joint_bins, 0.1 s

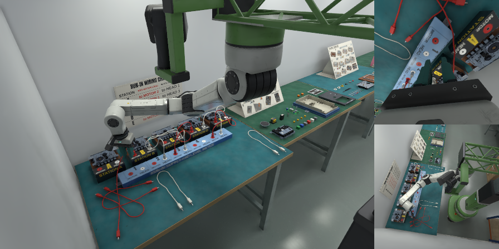R joints 8 55 -76 77 -136 96 -75, 786 279 146, 11 -9 -99, 68 73 0, 26. Torso joints 536. Base. Camera -74 448 812, 73 -43 -53, -54 -84 -5

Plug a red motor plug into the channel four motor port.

126 125 135 124 131 127 143 71 128 128 128 128
